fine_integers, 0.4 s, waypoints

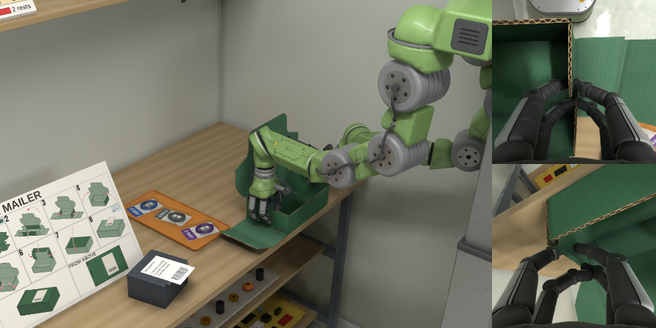R 502 -132 69, 62 -6 -79, 33 92 19, 4, tips 17 -14 147, 18 6 141, -18 18 143, -18 20 125. L 515 97 29, -3 -3 -100, 2 100 -3, 0, tips 18 3 145, 18 -9 145, -18 -2 145, -18 10 145. Base. Camera -438 1439 1091, 54 -70 -47, -78 -62 3
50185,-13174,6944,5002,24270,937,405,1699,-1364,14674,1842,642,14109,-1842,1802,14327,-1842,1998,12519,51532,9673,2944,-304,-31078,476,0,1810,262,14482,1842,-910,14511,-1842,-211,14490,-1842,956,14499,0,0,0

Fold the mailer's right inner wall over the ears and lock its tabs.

50036,-13294,6774,4840,23370,1362,0,1901,1877,12557,1842,-2076,12232,-1842,-2105,12056,-1842,2172,12856,51080,9732,1894,-370,-30924,429,0,1881,-2687,12332,1842,3295,11310,-1842,3980,10895,-1842,-3333,11207,-4,3,-2
